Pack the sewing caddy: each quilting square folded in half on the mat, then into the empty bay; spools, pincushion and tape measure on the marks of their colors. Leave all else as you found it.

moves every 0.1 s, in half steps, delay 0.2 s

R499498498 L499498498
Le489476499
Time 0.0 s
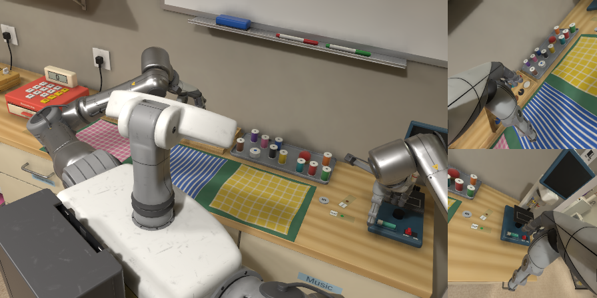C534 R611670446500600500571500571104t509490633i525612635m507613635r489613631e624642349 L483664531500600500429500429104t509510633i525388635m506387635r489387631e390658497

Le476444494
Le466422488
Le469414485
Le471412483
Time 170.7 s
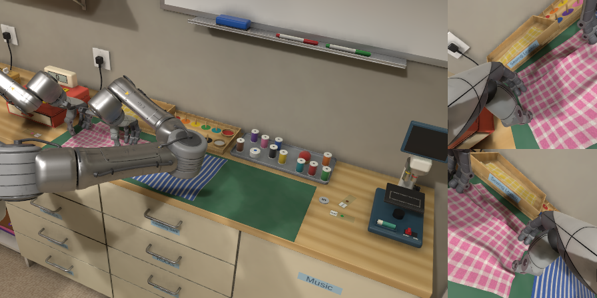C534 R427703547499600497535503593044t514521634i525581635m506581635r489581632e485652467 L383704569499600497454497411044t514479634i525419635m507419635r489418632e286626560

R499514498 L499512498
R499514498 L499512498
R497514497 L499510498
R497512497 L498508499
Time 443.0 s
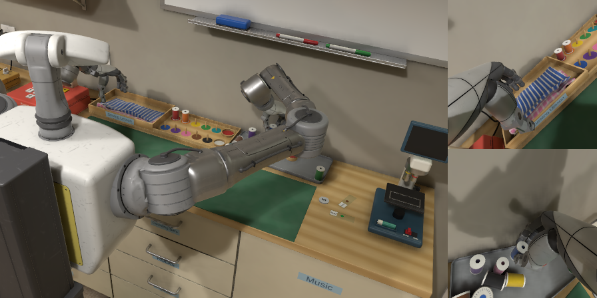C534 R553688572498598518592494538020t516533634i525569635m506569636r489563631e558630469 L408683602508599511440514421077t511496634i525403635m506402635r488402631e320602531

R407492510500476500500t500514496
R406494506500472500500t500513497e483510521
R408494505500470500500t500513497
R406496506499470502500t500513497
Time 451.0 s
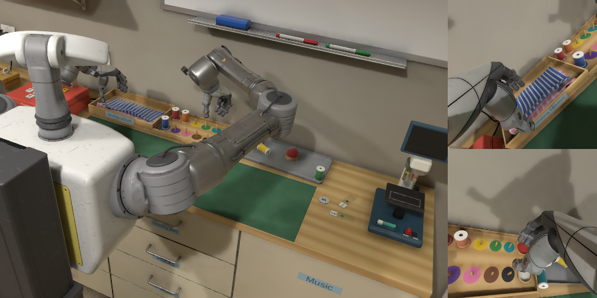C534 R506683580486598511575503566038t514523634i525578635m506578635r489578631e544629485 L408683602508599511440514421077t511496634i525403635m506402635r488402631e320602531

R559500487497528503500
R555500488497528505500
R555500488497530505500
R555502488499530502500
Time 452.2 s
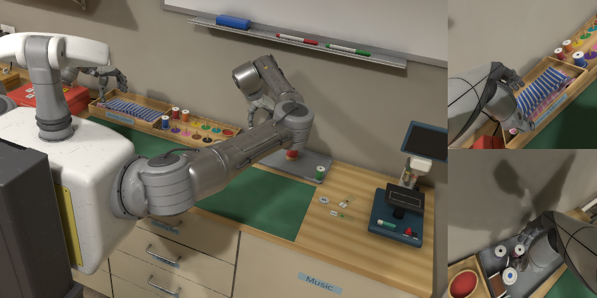C534 R547692573484598514597513520038t514523634i525578635m506578635r489578631e553633476 L408683602508599511440514421077t511496634i525403635m506402635r488402631e320602531

R503542497
R499522498
hold
hold
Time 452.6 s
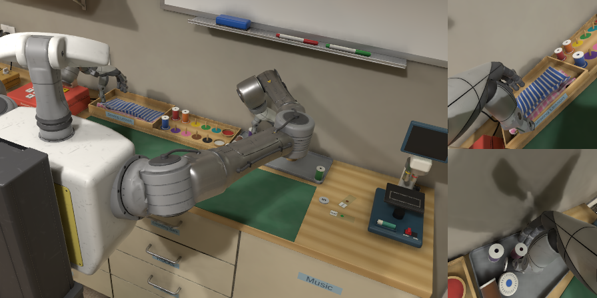C534 R549702573484598514597513520038t514523634i525578635m506578635r489578631e553638475 L408683602508599511440514421077t511496634i525403635m506402635r488402631e320602531

hold
Rt501504500i500497500m500497500r500496500
Rt501508500i500493500m500494500r500493500
Rt502510500i500490500m500490500r500490500
Rt501505500i500495500m500495500r500495500
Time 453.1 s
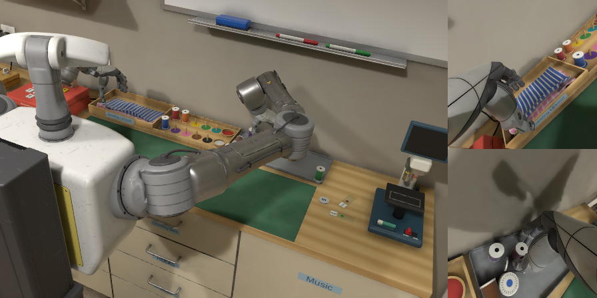C534 R549702573485598514597512520029t515528634i525573635m506574635r489573631e553638475 L408683602508599511440514421077t511496634i525403635m506402635r488402631e320602531

Rt501504500i500495500m500495500r500495500
Rt500503499i500498500m500500499r500496500
Rt501508497i500495498m500498499
Rt501514496i499493498m500497499
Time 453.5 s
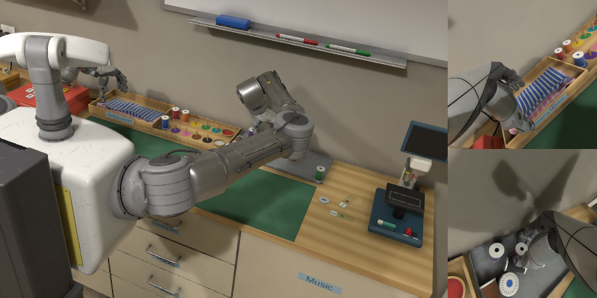C534 R549702573485598514597512520023t515531635i525570636m506570635r489567631e553638475 L408683602508599511440514421077t511496634i525403635m506402635r488402631e320602531

Rt501514496i499492497
Rt501513497m500496499r500499500
Rt501512497i499491498
Rt501512497i499491498
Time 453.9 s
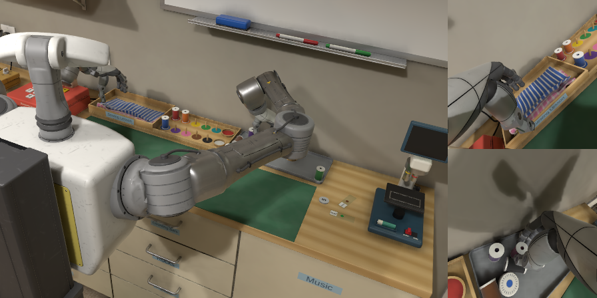C534 R549702573485598514597512520021t516533634i525570635m506570635r489565631e553638475 L408683602508599511440514421077t511496634i525403635m506402635r488402631e320602531

Rt501512497
R501490498t501512496
R504476499t501512496
R500456500t501512496
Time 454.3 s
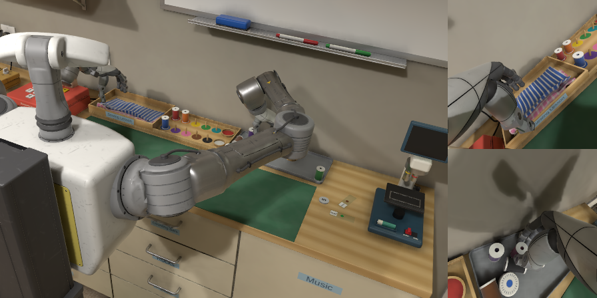C534 R549701573485598514597512520021t516533634i525570636m506570635r489565631e553638475 L408683602508599511440514421077t511496634i525403635m506402635r488402631e320602531

R491436498t501512497m500495498
R471432499t501512497
R444446500500496500500t501512497
R428466502500488500500t501512497
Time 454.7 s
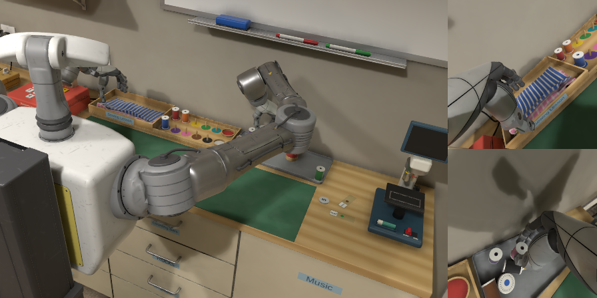C534 R547690573485598515597512520021t516533634i525570636m506570635r489565631e553632476 L408683602508599511440514421077t511496634i525403635m506402635r488402631e320602531

R425482505500480500500t501512497m500496499
R433492505500474500500t501512497
R443494502500472500500t501513497
R449494501500472500500t501512496
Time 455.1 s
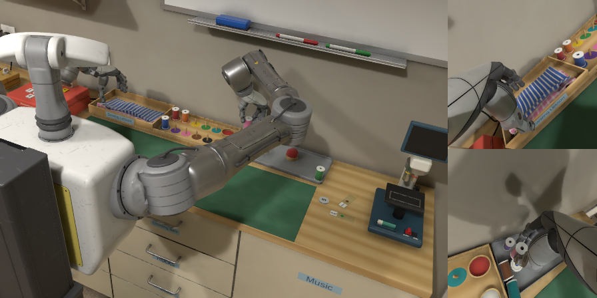C534 R531685574483598513594512533021t516533634i525569636m507570635r489565631e551629479 L408683602508599511440514421077t511496634i525403635m506402635r488402631e320602531

R449496503501472502500t501512496
R447496503501472502500t501512496e492514508
R445498504501470502500t501512497
R445498504500472500500t501512497
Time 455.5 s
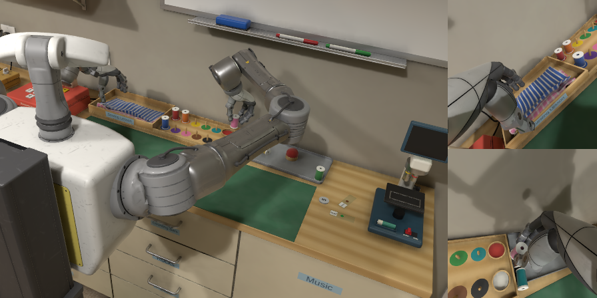C534 R520684575481598509585512551020t516533633i525570636m507570635r489565631e549630480 L408683602508599511440514421077t511496634i525403635m506402635r488402631e320602531

R447500501500472500500t501512497
R444498500500472500500t501512497
R448500499501472502500t501512497
R451500500501472502500t501512497
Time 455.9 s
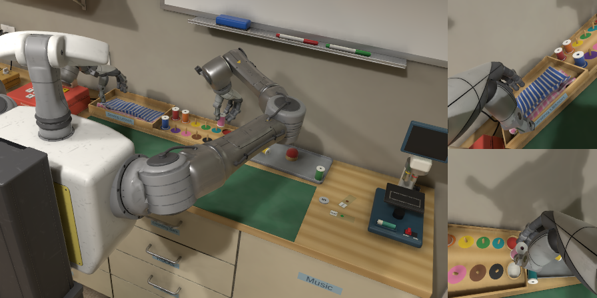C534 R506685576480598504570512570021t516533634i525570636m507570635r489565631e547631482 L408683602508599511440514421077t511496634i525403635m506402635r488402631e320602531

R451502500500472500500t501512497
R443502502500472500500t501512497
R431504505501474502500t501512497
R426510511501480502500t501512497
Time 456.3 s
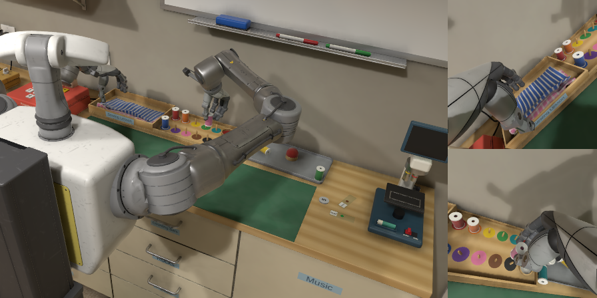C534 R494685577479598499554512583021t516533634i525570636m507570635r489565631e544632485 L408683602508599511440514421077t511496634i525403635m506402635r488402631e320602531

R430518516500488500500t501512497
R442522517t501512497
R460522514t501512497
R477516508t501512497
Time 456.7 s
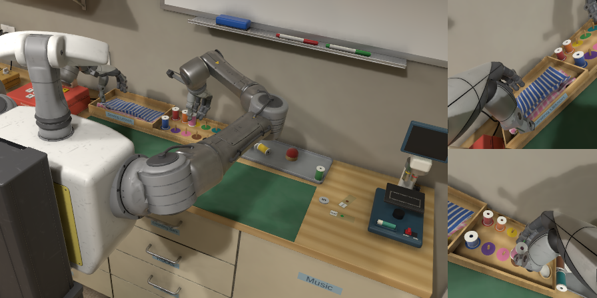C534 R480690581480598497547513587021t516533634i525570636m507570635r489565631e536634491 L408683602508599511440514421077t511496634i525403635m506402635r488402631e320602531

Rt501512497m500495498
R499498498t501512497
Rt501512497
Rt501512497m500496498
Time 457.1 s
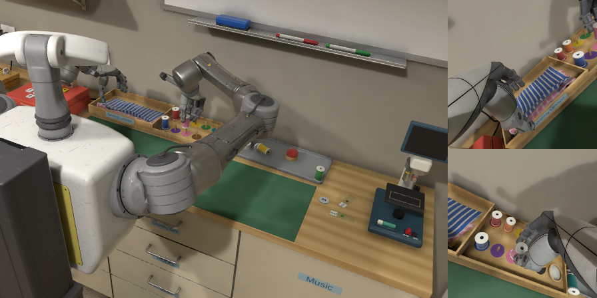C534 R478691582479598497548513587021t516533634i525569636m507569635r489565631e533636493 L408683602508599511440514421077t511496634i525403635m506402635r488402631e320602531

R501500498t501512497
R502504499t501512497
R502506501t501512497
R502508499t501512497
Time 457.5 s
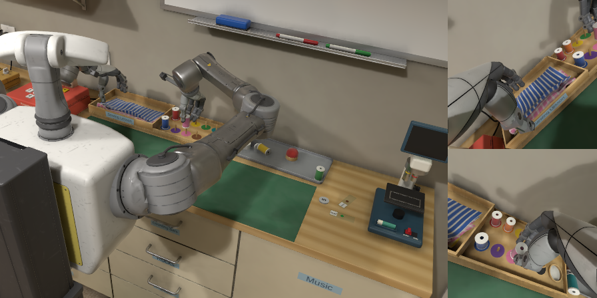C534 R478692582479598497548513587021t516533634i525569636m507569635r489565631e533636493 L408683602508599511440514421077t511496634i525403635m506402635r488402631e320602531

R501510498t501512497
R499510498t501512497i498491497
R499508498t501512497
R501510496t501512497
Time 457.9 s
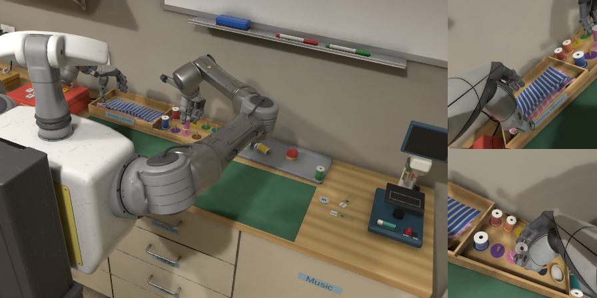C534 R478694582479598497548512587021t516532634i525569636m507569635r489565631e533637493 L408683602508599511440514421077t511496634i525403635m506402635r488402631e320602531

R501510496t501513497
R501510498t501513497
R501508498t501513496
R501508498t501513496
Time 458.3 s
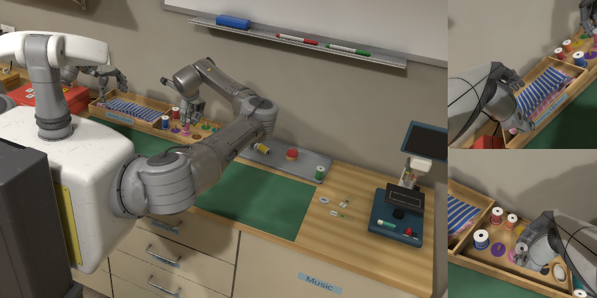C534 R479697582479598497548513587021t516532634i524569635m507569635r489565631e532638493 L408683602508599511440514421077t511496634i525403635m506402635r488402631e320602531

R501508496t501513496
R501510496t501512497
R499506498t501512497
Rt501512497
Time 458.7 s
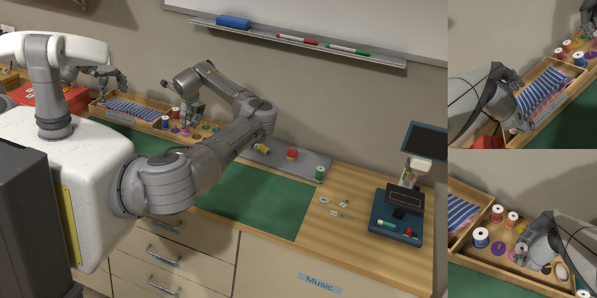C534 R479699582479598497548513587021t516532634i524569635m507569635r489565631e532640493 L408683602508599511440514421077t511496634i525403635m506402635r488402631e320602531

R501498498t501513496
Rt501513496
Rt501513496
Rt500506499i500495499m500498500
Rt500500501i500499500m500499500
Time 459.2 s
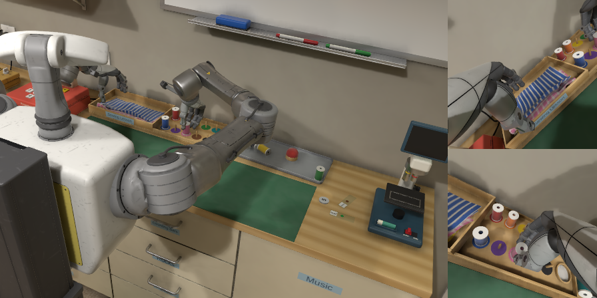C534 R479700582479598497548512587021t516532634i524569635m507569635r489565631e532640493 L408683602508599511440514421077t511496634i525403635m506402635r488402631e320602531

Rt500499500i500501500m500501500r500501500
hold
Rt500500499i500501500m500502500r500502500
Rt500499500i500501500r500502500
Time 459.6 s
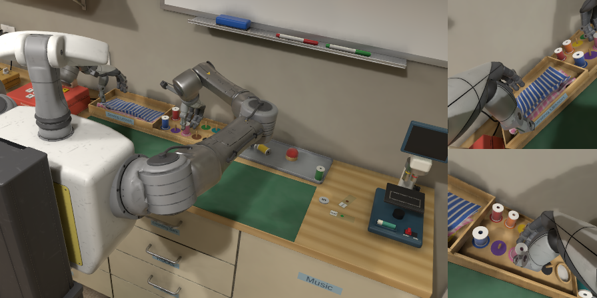C534 R479700582479598497548512587024t515530635i525570636m507570635r489565631e532640493 L408683602508599511440514421077t511496634i525403635m506402635r488402631e320602531

Rt499495500i500505500m500505500r500506500
Rt499493500i500507500m500506500r500510500
Rt499495500r500511500
Rr500507500
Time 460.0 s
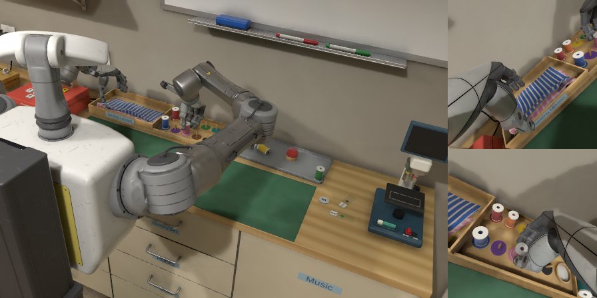C534 R479700582479598497548512587030t515528634i525574636m507574635r489569631e532640493 L408683602508599511440514421077t511496634i525403635m506402635r488402631e320602531

hold
hold
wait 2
R499482498
R501464498
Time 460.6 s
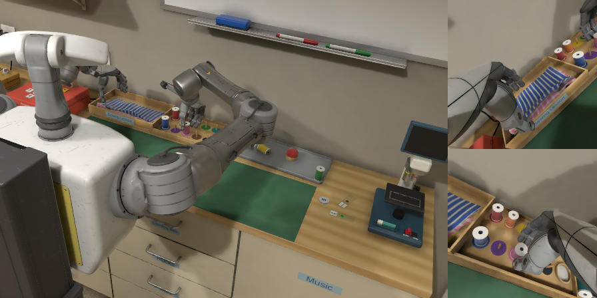C534 R479700582479598497548512587038t514524634i525578636m507577635r489578631e532640493 L408683602508599511440514421077t511496634i525403635m506402635r488402631e320602531

R510444491499502498500e504480499
R521436486498504494500
R542444479498508486500
R561460472496510478500
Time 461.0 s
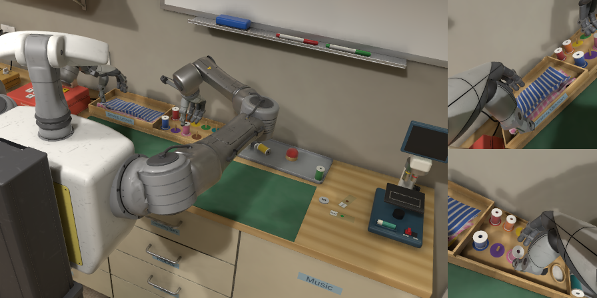C534 R480691582480598497549512587038t514524634i525578636m507577635r489578631e534635492 L408683602508599511440514421077t511496634i525403635m506402635r488402631e320602531

R567478472492510475500
R566488475489510474500
R562494478487510474500
R559496481487510474500
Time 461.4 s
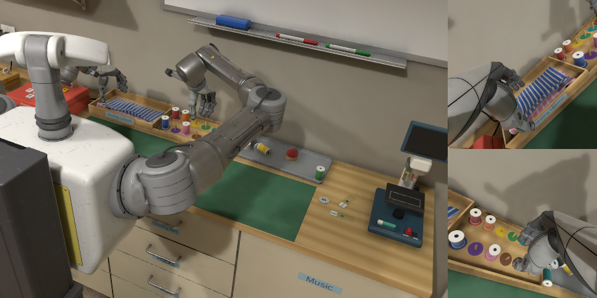C534 R495684576498600494557507582038t514524634i525578636m507577635r489578631e537627490 L408683602508599511440514421077t511496634i525403635m506402635r488402631e320602531

R560496483487510474500
R560498484487508474500
R560500484485508475500
R560498484485508475500
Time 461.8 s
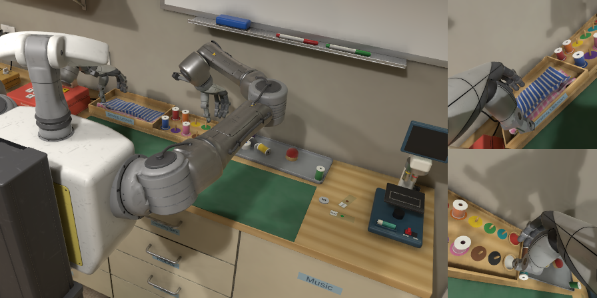C534 R506683573513598485563503578038t514524634i525578636m507577635r489578631e536622490 L408683602508599511440514421077t511496634i525403635m506402635r488402631e320602531

R560498484484508477500
R562500484484510477500
R564504485484510477500
R567508487482510478500
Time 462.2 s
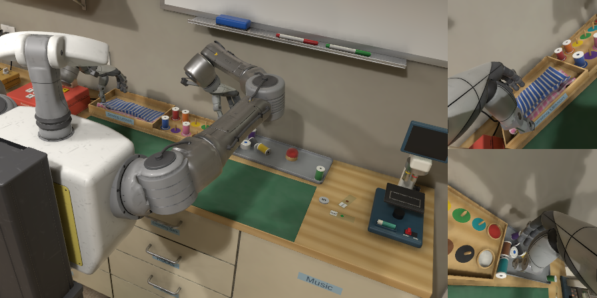C534 R520683569528592473568501573038t514524634i525578636m507577635r489578631e535620491 L408683602508599511440514421077t511496634i525403635m506402635r488402631e320602531

R569512486482508478500
R569518486482508480500
R569526486482508480500
R565534487484508479500
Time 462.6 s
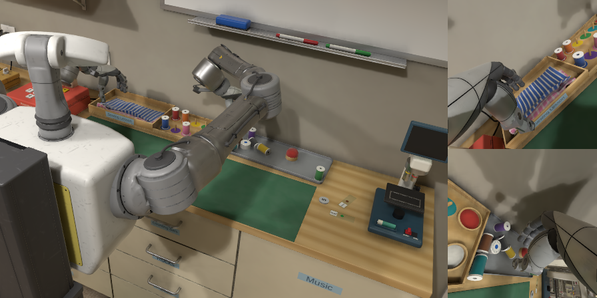C534 R535685566540582459573499568038t514524634i525578636m507577635r489578631e532621493 L408683602508599511440514421077t511496634i525403635m506402635r488402631e320602531

R551548489488506485500e482546517
R533560493491504490500e480556518
R515558496497502495500
R503542497
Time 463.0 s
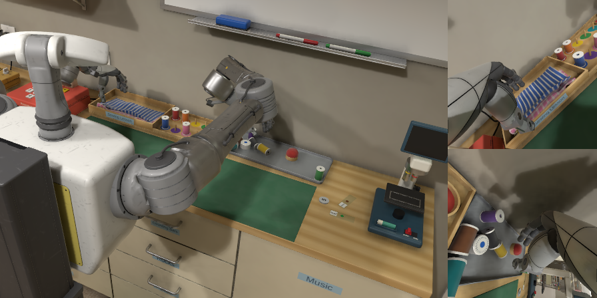C534 R547694564546572448577498564038t514524634i525578636m507577635r489578631e529629495 L408683602508599511440514421077t511496634i525403635m506402635r488402631e320602531

R501520496
hold
hold
hold
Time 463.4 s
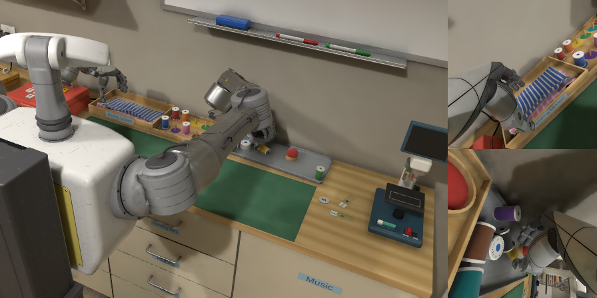C534 R548702564547571447577497564038t514524634i525578636m507577635r489578631e528633496 L408683602508599511440514421077t511496634i525403635m506402635r488402631e320602531

R499502498
R499506498
R501508496
R501508496
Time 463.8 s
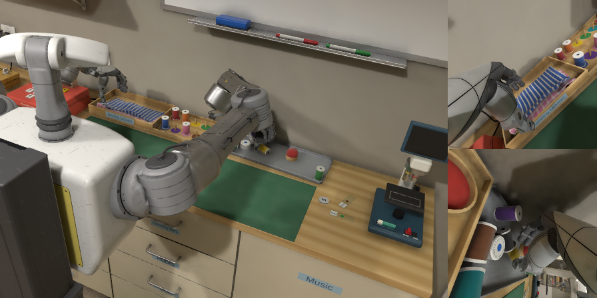C534 R548702564547571447577497564038t514524634i525578636m507577635r489578631e528633496 L408683602508599511440514421077t511496634i525403635m506402635r488402631e320602531

R501508496
R499508498
R499508498
R501508496
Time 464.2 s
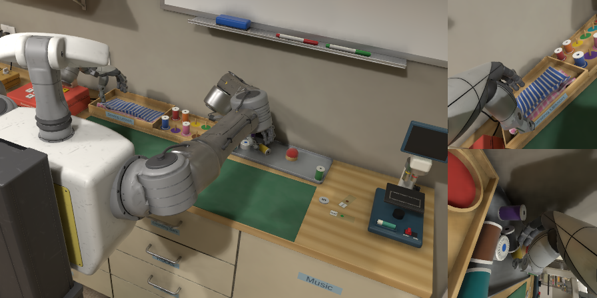C534 R548705564547571447577497564038t514524634i525578636m507577635r489578631e528635496 L408683602508599511440514421077t511496634i525403635m506402635r488402631e320602531

R501508496
R501508498
R501506498
hold
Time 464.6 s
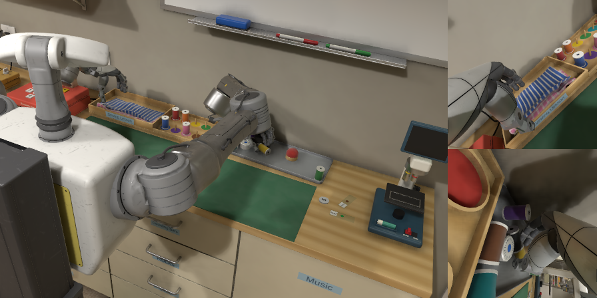C534 R548707564547571447577497564038t514524634i525578636m507577635r489578631e527636496 L408683602508599511440514421077t511496634i525403635m506402635r488402631e320602531

R501500496
Ri501500500
hold
Rt501504500i500496500m500497500r500496500
Rt501508500i500493500m500493500r500493500
Rt502510500i500489500m500490500r500490500
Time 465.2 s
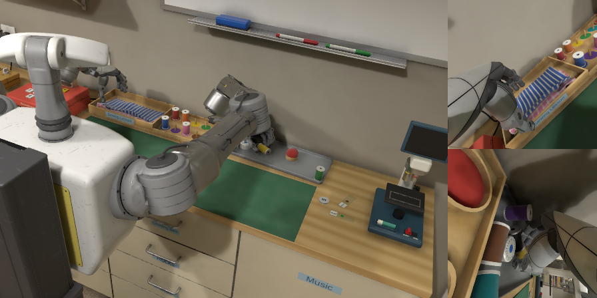C534 R548707564547571447577496564037t514525634i525578636m507577635r489578631e527636496 L408683602508599511440514421077t511496634i525403635m506402635r488402631e320602531

Rt500502500i500498500m499500500r500495500
Rt500506499i500495499m500499500r500495500
Rt501511497i500494498m500498499
Rt501514496i500492498m500496499
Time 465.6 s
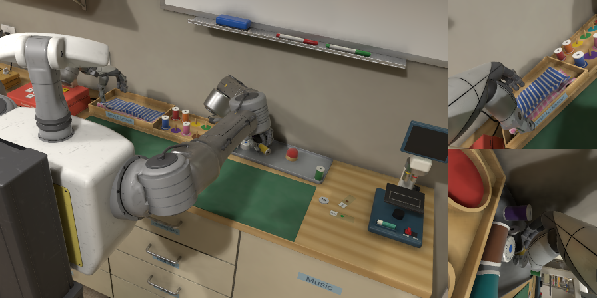C534 R548707564547571447577496564024t515532634i524572636m506572635r489568632e527636496 L408683602508599511440514421077t511496634i525403635m506402635r488402631e320602531

Rt501513496i500491497m500495498
Rt501512497i499490498r500499500
Rt500511497
Rt500512497i499491498m500496499r500499500
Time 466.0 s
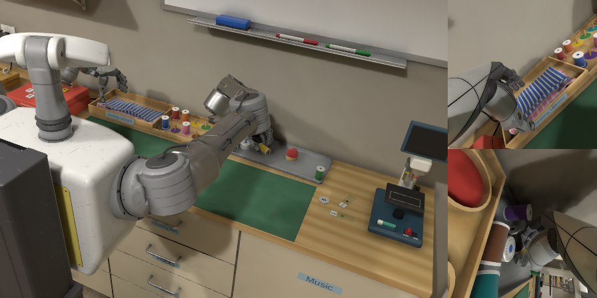C534 R549707564547571447577496564021t516534634i525571635m507571635r489567632e527636496 L408683602508599511440514421077t511496634i525403635m506402635r488402631e320602531

Rt501512496
Rt501512496
R501492496t500512497
R502478493t500512497
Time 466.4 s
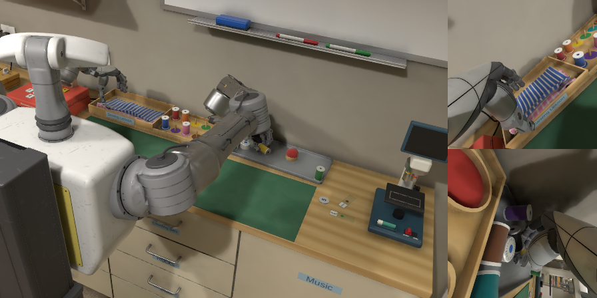C534 R548707564547571447577496564021t516533634i524571636m507570635r489566631e527636496 L408683602508599511440514421077t511496634i525403635m506402635r488402631e320602531

R504458493t500510498i499493498
R502438493t500508498i499494498m500497499
R495432497503500505500t500508498
R480440503510498514500t500509498
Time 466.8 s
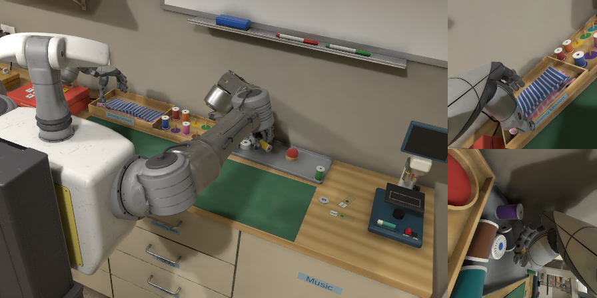C534 R549697563547571448577496564022t516532634i524570635m507570635r489566631e530631495 L408683602508599511440514421077t511496634i525403635m506402635r488402631e320602531

R470456506515496519500t500509498i500495499
R467470507518496520500t500510497
R467478507518496522500t501511496i500494498
R467482507518496522500t500509497i499494498
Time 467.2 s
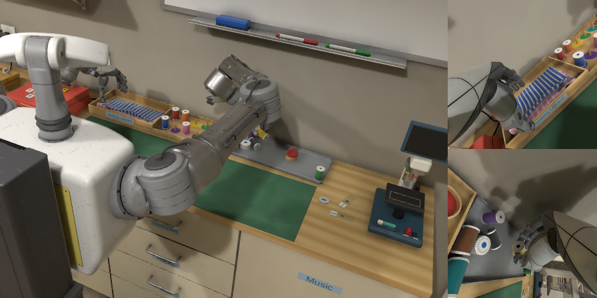C534 R543690565540581456575499566022t516532634i525571635m507570635r489566631e534623491 L408683602508599511440514421077t511496634i525403635m506402635r488402631e320602531

R467486507518494522500t500510497i499493498e523508486
R467488507518496522500t500509498i499494499e521510486
R467490509518496522500t500511497
R467492509518496520500t500509498
